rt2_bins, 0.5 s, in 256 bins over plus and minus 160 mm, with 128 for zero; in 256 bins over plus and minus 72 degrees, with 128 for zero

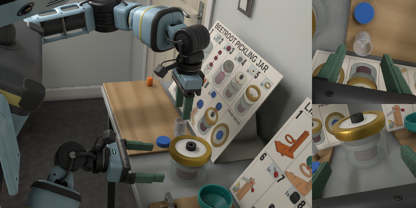R 459 -59 57, 98 -1 -17, -2 -100 -1, 110. L 574 81 117, 0 0 -100, -1 100 0, 56. Base. Camera 228 -792 690, 25 82 -52, 97 -25 8

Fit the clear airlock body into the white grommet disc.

0 128 128 128 128 128 128 1 128 127 90 128 128 128 126 128 128 128
